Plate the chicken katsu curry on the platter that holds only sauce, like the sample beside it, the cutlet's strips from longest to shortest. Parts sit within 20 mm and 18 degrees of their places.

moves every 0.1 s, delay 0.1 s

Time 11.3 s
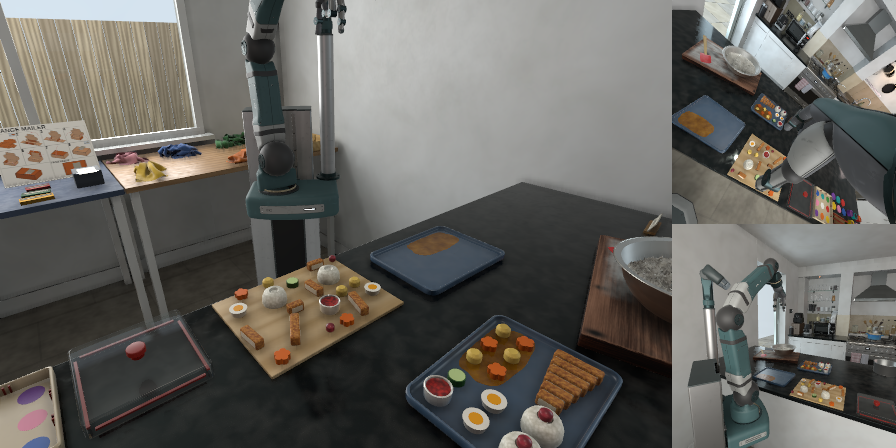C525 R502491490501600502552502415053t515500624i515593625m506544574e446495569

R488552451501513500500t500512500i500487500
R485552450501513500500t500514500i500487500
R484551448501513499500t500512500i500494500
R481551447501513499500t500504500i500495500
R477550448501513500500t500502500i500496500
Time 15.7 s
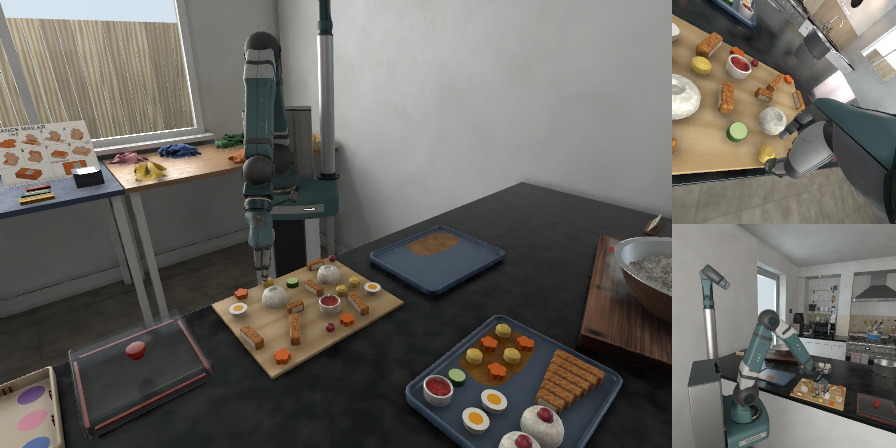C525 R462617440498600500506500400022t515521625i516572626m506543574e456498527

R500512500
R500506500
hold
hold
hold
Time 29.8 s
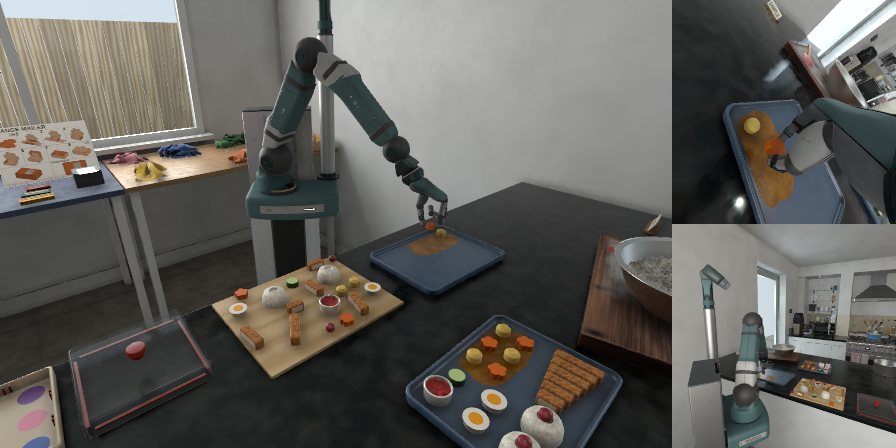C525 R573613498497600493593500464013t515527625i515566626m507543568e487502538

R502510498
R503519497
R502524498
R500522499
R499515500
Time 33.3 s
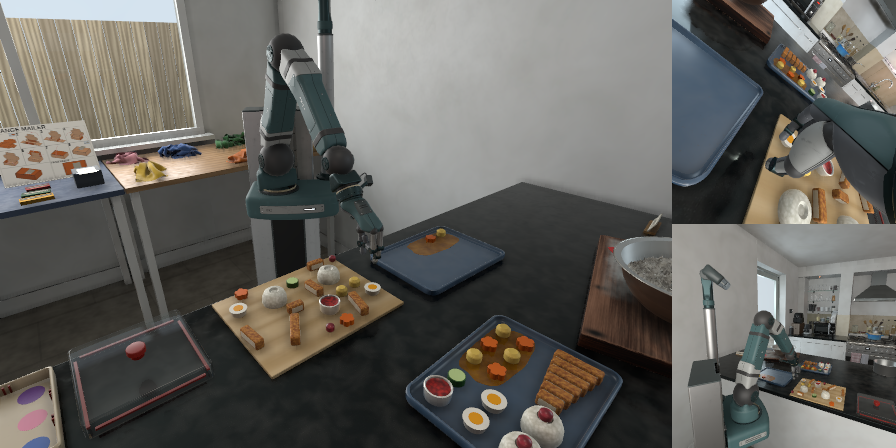C525 R522611448502600501547500412020t515522625i515571626m506543574e471500528

R479500481
R490500492499502500500
hold
hold
hold
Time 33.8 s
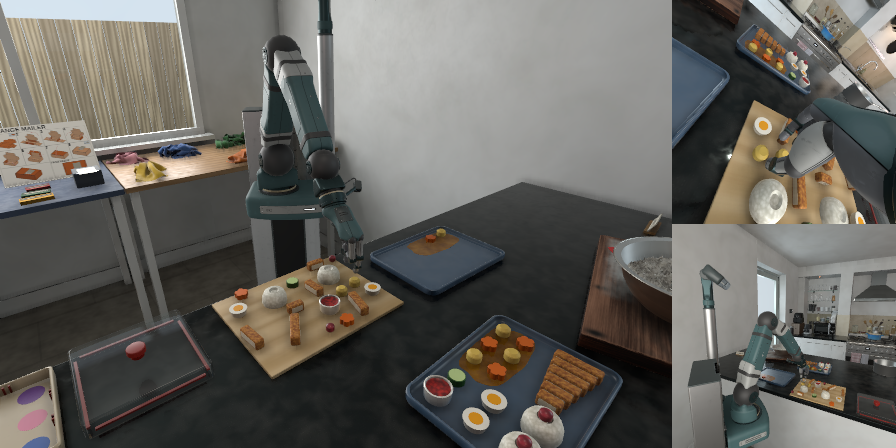C525 R513611439504600501537500407020t515522625i515571626m506543574e469500524

hold
R503511499t501498500i500501500
R506522498
R506528498500499500500
R503526499
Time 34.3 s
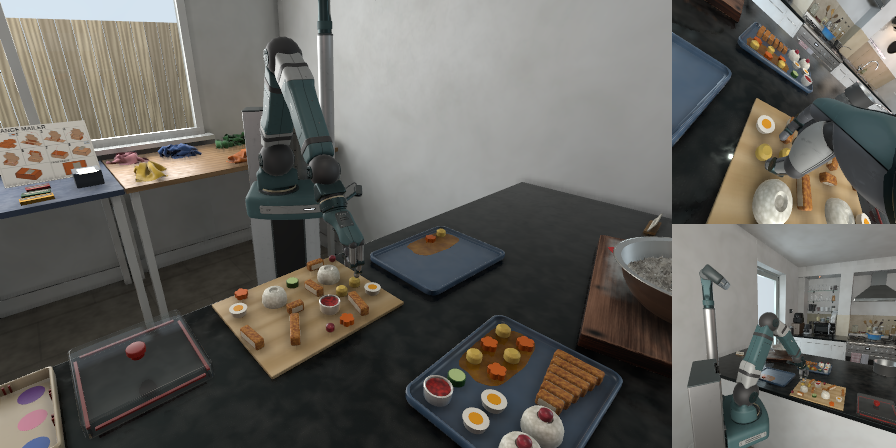C525 R514617439504600501538500407022t515521625i515572626m506543574e472503519

R500517501500500500500
R499508501
R500502500
hold
hold
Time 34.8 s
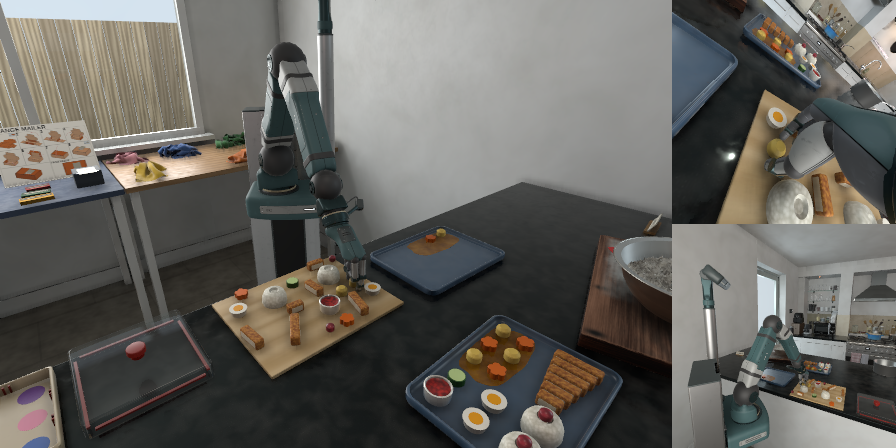C525 R514623439504600501538500407022t515520625i515572626m506543574e473505516

hold
Rt500507500i500494500
hold
Ri500494500
Rt500506500i500494500
Rt500505500i500494500
Rt500502499i500497499
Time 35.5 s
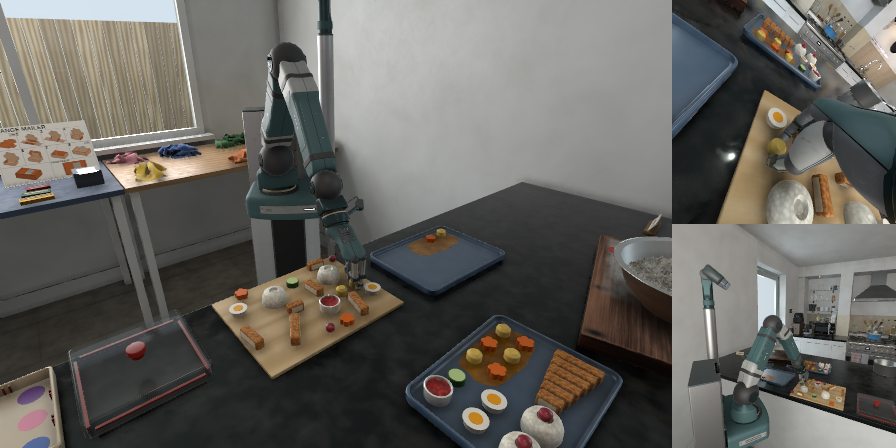C525 R515623439504600501538500407013t516527625i516566626m506543574e473505516

Rt500504498i500495498m500500499
Rm500500497
R500494500t500507499i500494499
R500483500m500500497
R506474507500498500500
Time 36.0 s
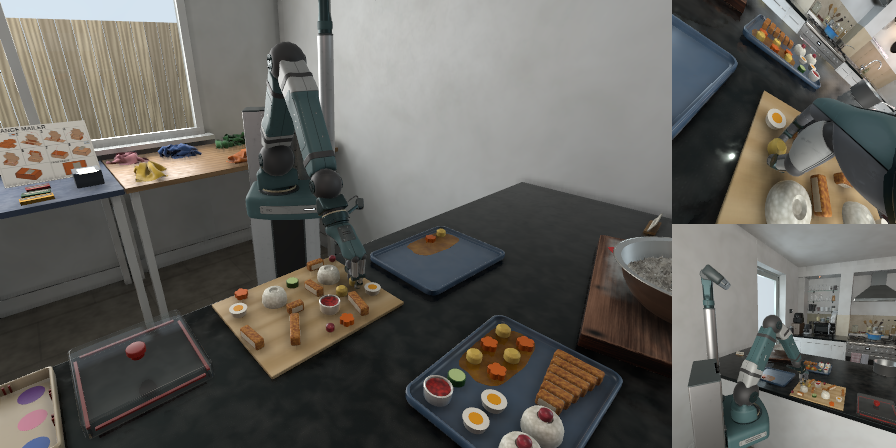C525 R515620439504600501538500407011t515528625i515565626m506543571e472504518

R517470519500495500500m500500498
R530477531500491500500
R540489540500488500500
R545499544501486500500
R547502546501485500500
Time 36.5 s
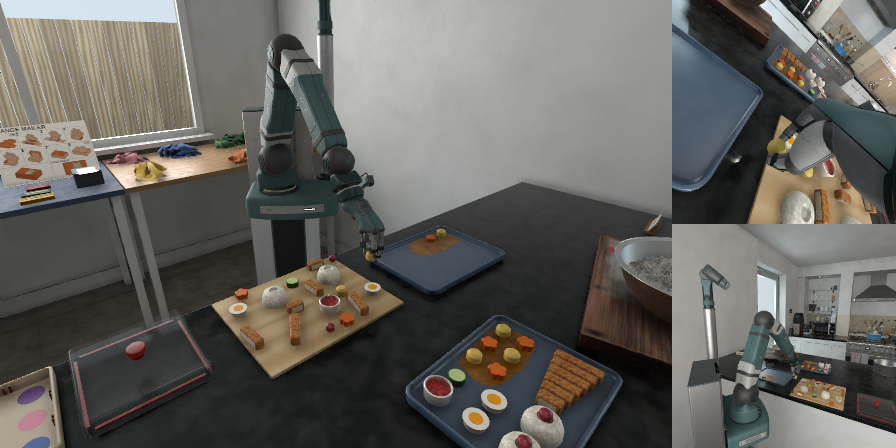C525 R530611454503600502553500415011t515528625i515565626m506544569e472499530

R547502548500485500500
R547502548500485500500
R548503548501485500500
R548503548501485499500
R544502545501487499500
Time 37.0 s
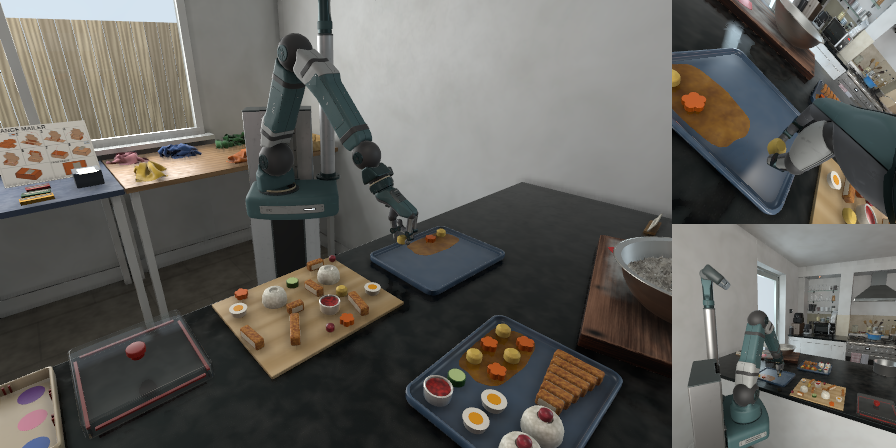C525 R550612475502600503572500430011t515528625i515565626m506544569e477499534

R536501538501489499500
R525501526500493499500
R513501513
R504501505500499500500
R501500502501500500500
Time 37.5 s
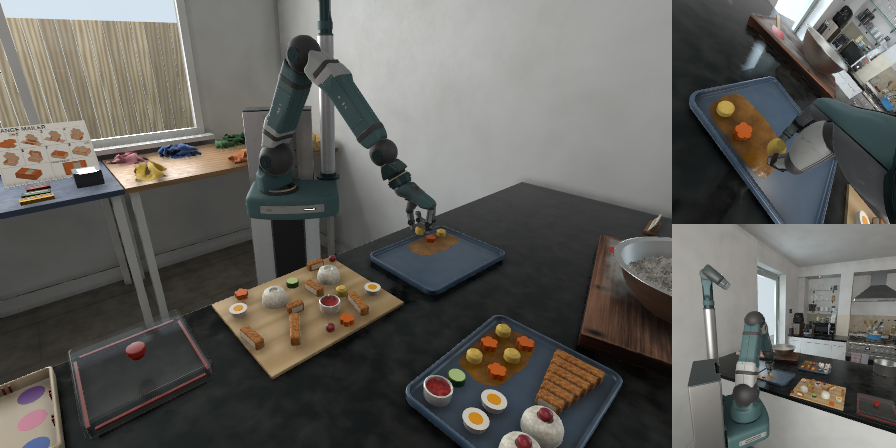C525 R563613489502600503581500441011t515528625i515565626m506544569e482500537

hold
hold
R500509501
R500519501
R500524501
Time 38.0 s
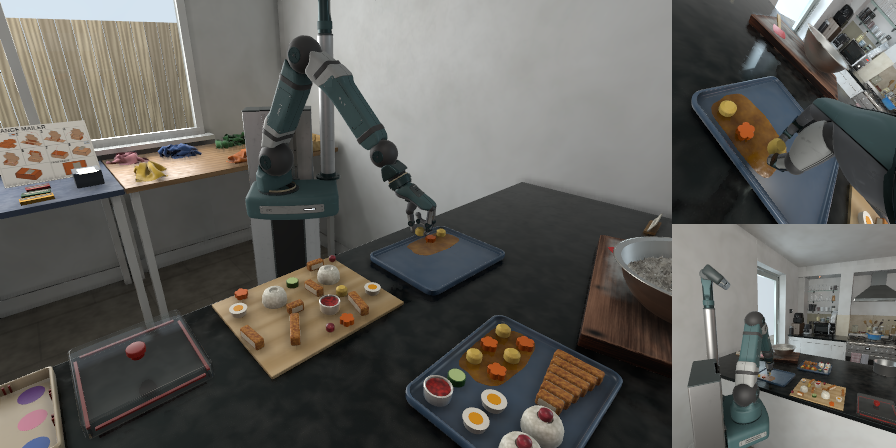C525 R563615489502600504580500440011t515528625i515565626m506544569e483501536

R500522500
R499514500
R499507500
hold
hold
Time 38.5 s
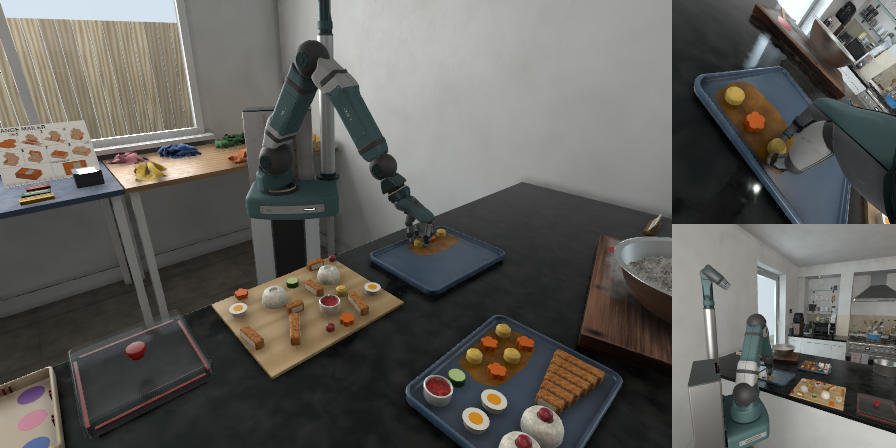C525 R563623489502600504580500440011t515528625i515565626m506544569e488504533

hold
Rt500503499i501497499
Rt500501500i500500501
Rt500498500i500502500
Rt500496500i500504500
Rt500494500i500506499m500500501
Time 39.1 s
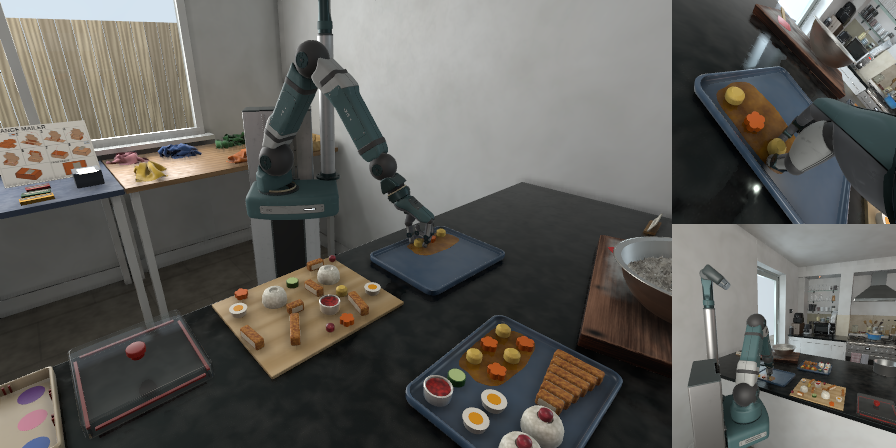C525 R563623489502600504580500440013t515527625i515566626m506543569e488504533

Rt500497499i500504499m500500502
Rm500499503
Rt500501500i500499500m500499503
Rm500500502
Rm500501502
R500493500
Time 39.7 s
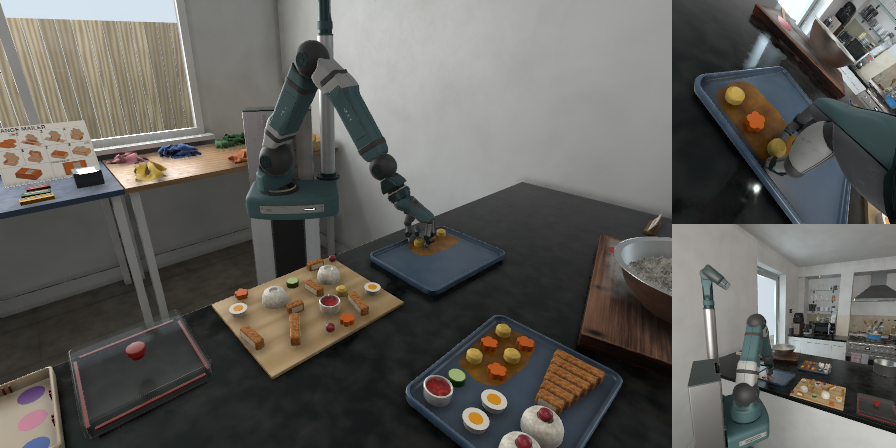C525 R563623489502600504580500440018t515523625i515570626m506543573e488504533

R500481500
R491473495499501500500m500500501
R475471487499505500500
R459477478500509501500
R448488471500511501500
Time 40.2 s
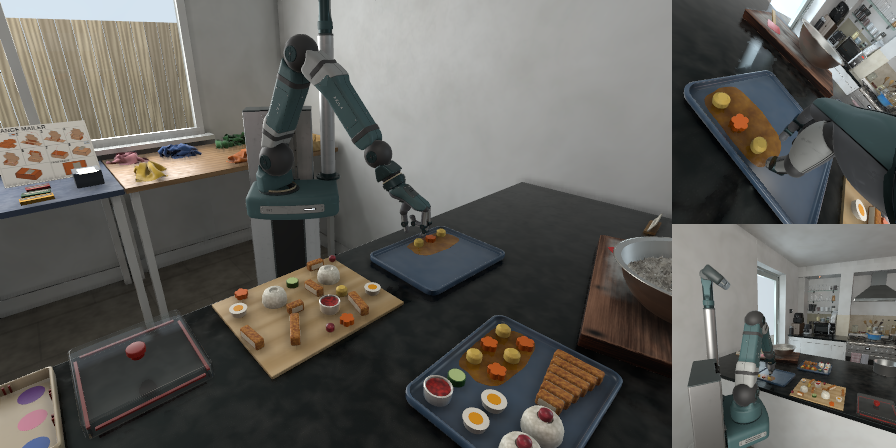C525 R557612486503600503578499437018t515524625i515570626m506543574e481500537

R443498467499513501500
R441501466499514501500
R440501466499514502500
R439501465499515502500
R440502465499515502500
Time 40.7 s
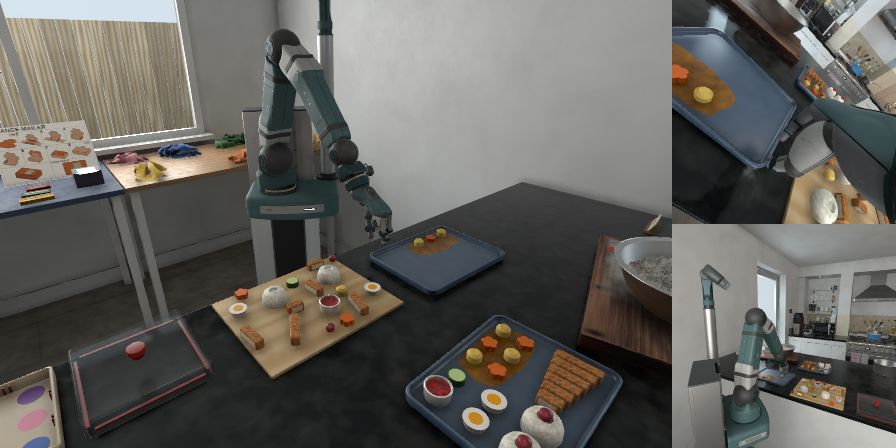C525 R528611470502600501561500420018t515524625i515570626m506543574e469496539

R439502465499516502500
R438501465499516502500
R438500465499516502500
R438501465499515502500
R438501465499515502500
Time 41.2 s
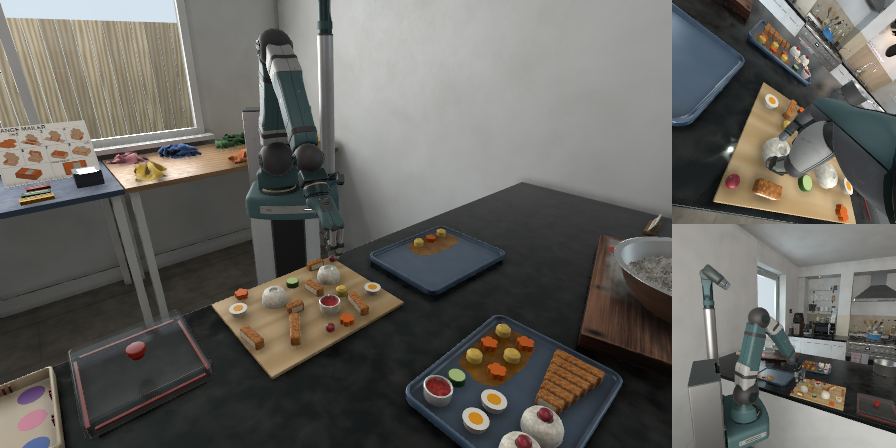C525 R499611453500600500536500407018t515524625i515570626m506543574e463496537

R443501468499514502500
R452501474500511502500
R466501482500507501500
R482501491
hold
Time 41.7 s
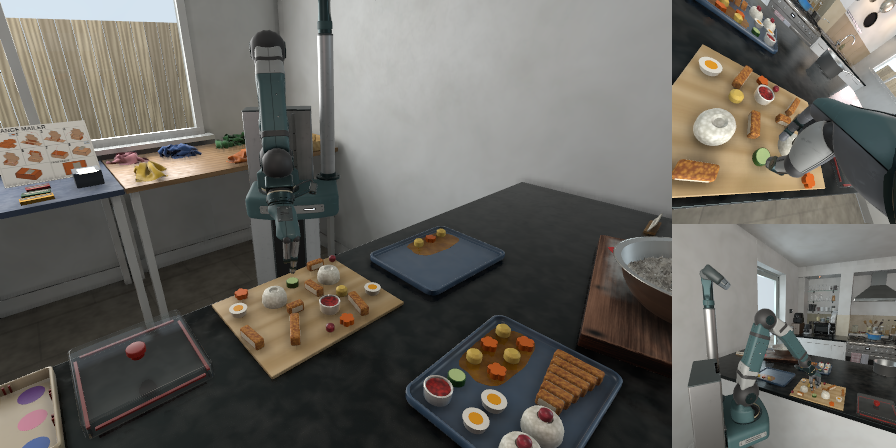C525 R477611440498600500518500402018t515524625i515570626m506543574e459497531

hold
R498500500
R498500500500500500500
hold
R499499500
hold
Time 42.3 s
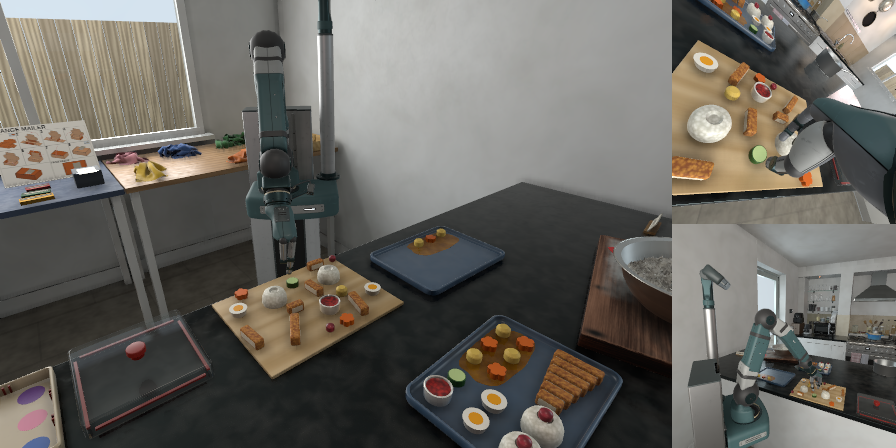C525 R476611440498600500518500402018t515524625i515570626m506543574e459497530

R499500499
hold
hold
R502511501t500496500i500504500
R504522502500499500500
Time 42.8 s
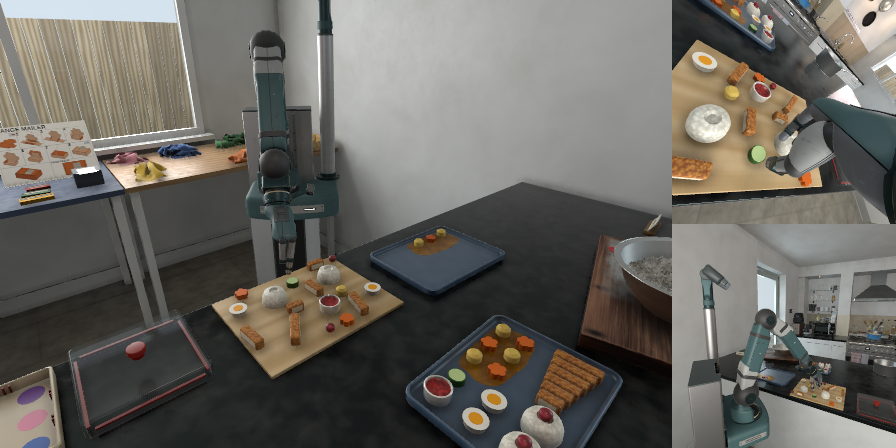C525 R476611440498600500518500402018t515524625i515570626m506543574e459497530

R504528501
R502526500
R500517500
R500508500
hold
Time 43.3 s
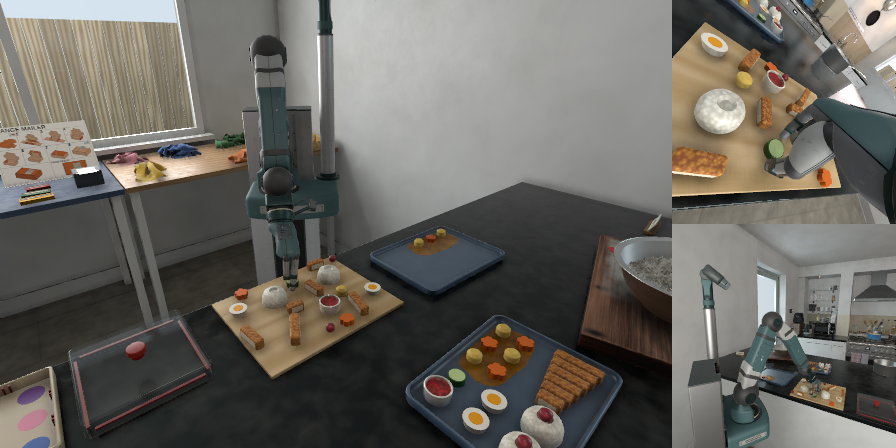C525 R477623440498600500519500402024t515520625i515574626m506543574e460500521

R500501500
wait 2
Rt500507500i500494500
hold
Rt500507500
Rt500506500i500493500
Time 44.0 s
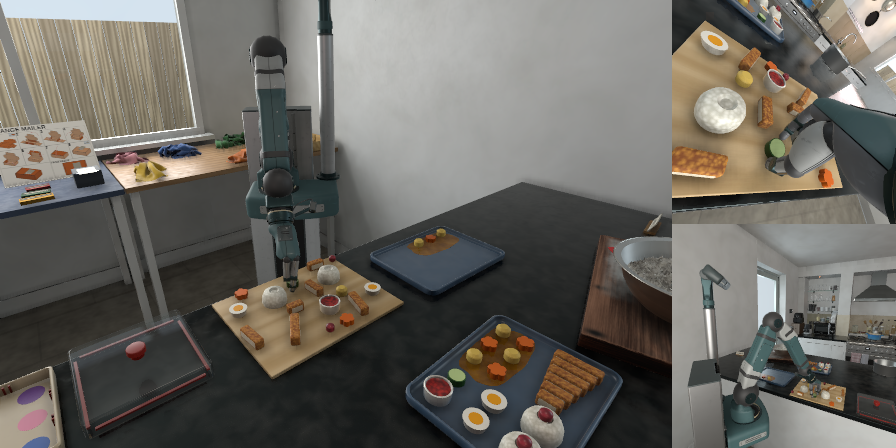C525 R477623440498600499519500402018t515524625i515571626m506543574e460501521

Rt500506500i500493500
Rt500501499i500497499
Rt501504498i501494498m500500499
Rm500500497
R500499501t500506499
